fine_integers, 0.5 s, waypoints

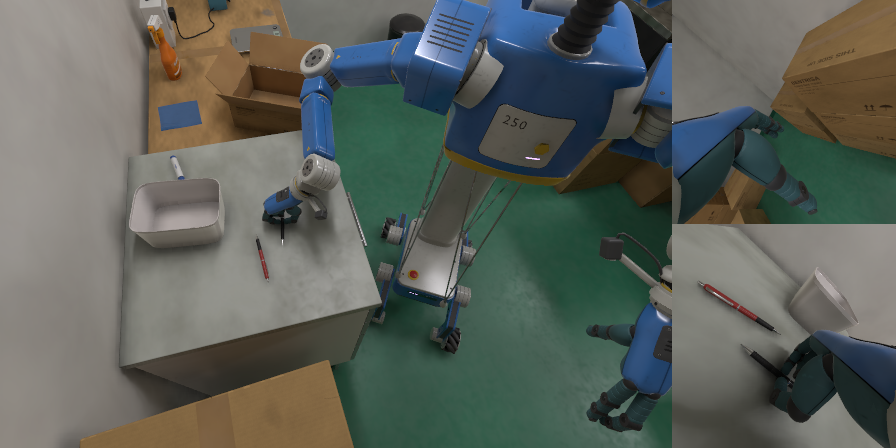R 351 -507 896, 0 0 -100, 33 -94 0, 0, tips 18 35 106, 19 55 107, 6 43 71. L 603 99 1208, 0 0 -100, -100 0 0, 96, tips 15 12 123, 21 -106 124, 4 -106 125. Base. Camera 795 -248 1731, -50 -12 -86, -30 95 4
35110,-50744,89563,-30940,-5326,20,0,1793,3483,10614,1920,5524,10728,633,4340,7089,60321,9930,120785,22218,-22207,-33,9600,1519,1195,12311,2118,-10565,12424,410,-10619,12530,0,0,0

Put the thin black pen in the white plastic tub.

35165,-50704,90450,-30933,-5328,30,29,1857,3781,10529,1964,5276,10650,635,4346,6588,60338,9936,120777,22220,-22211,-45,9600,1519,1195,12311,2118,-10565,12424,410,-10619,12530,0,-10,4
